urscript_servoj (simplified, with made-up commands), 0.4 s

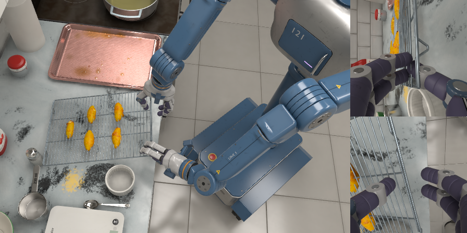R joints 137 -9 100 3 -30 -127, 572 -197 1019, 10 -7 -99, -66 74 -12, 30, tips 0 -24 145, 12 23 146, -12 23 146. L joints 104 -14 65 -80 57 50, 677 -101 1004, 24 -89 -39, -24 34 -91, 0, tips 0 7 144, 12 -4 144, -12 -4 145. Torso joints 826. Camera 939 223 1981, -37 -32 -87, -76 64 8
right: servoj([2.3824, -0.1515, 1.7420, 0.0453, -0.5278, -2.2234])
right: rq_move(194)
right: set_thumb([0.000, -0.024, 0.145])
right: set_index([0.012, 0.023, 0.146])
right: set_middle([-0.012, 0.023, 0.146])
left: servoj([1.8229, -0.2494, 1.1390, -1.4019, 0.9901, 0.8668])
left: rq_move(255)
left: set_thumb([0.000, 0.007, 0.144])
left: set_index([0.012, -0.004, 0.144])
left: set_middle([-0.012, -0.004, 0.145])
set_torso([0.826])

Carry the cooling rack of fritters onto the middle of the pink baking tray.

right: servoj([2.4541, 0.0316, 1.7532, 0.0507, -0.5930, -2.1053])
right: rq_move(179)
right: set_thumb([0.000, -0.027, 0.145])
right: set_index([0.012, 0.027, 0.146])
right: set_middle([-0.012, 0.027, 0.146])
left: servoj([1.8230, -0.2506, 1.1345, -1.4102, 0.9858, 0.8778])
left: set_thumb([0.000, -0.022, 0.124])
left: set_index([0.012, 0.016, 0.133])
left: set_middle([-0.012, 0.017, 0.133])
